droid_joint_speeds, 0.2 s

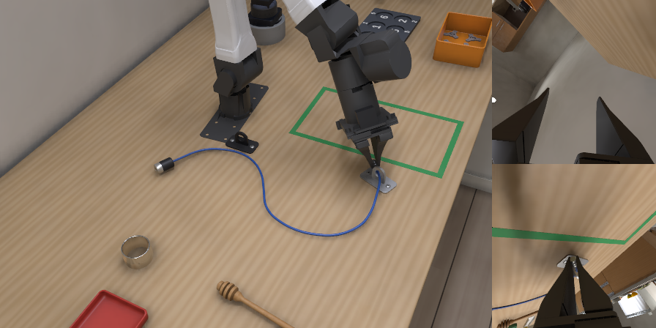R joints -14 -7 139 18 100 46, 361 -373 19, 44 -29 -85, 83 50 25, 8. L joints -8 -49 171 -21 83 28, 353 297 119, 98 1 -18, -9 87 -48, 75. Camera 464 -1048 644, -34 65 -68, 91 41 -6

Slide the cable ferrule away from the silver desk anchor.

[0.00, 0.01, 0.00, 0.00, 0.00, -0.02, 1.00, 0.00, 0.00, 0.00, 0.00, 0.00, 0.00, 0.00]
